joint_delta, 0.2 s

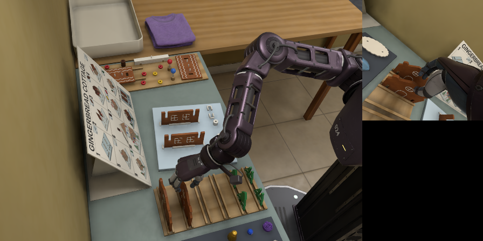R joints 107 1 -114 83 67 -57 84, 567 127 994, 8 2 -100, 98 20 8, 26, tips 13 20 104, 20 59 105, 6 59 105, -8 34 55, -18 33 50. Torso joints 652. Base. Camera 617 494 1750, -4 -62 -79, -100 0 5

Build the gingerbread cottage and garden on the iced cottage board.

R492502495502489504506500t500500500i500501500m500500500r500500500l500500500 B500500500
